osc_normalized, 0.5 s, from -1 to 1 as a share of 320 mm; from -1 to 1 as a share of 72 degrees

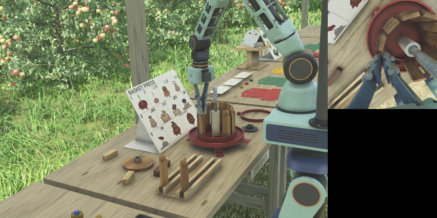R 437 -85 974, 0 0 -100, -50 -86 0, 7. Base. Camera -276 1368 1509, 50 -81 -31, -86 -51 -6

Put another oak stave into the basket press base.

[0.000, -0.001, -0.002, 0.000, 0.000, 0.000, 0.67, 0.000, 0.000, 0.000]
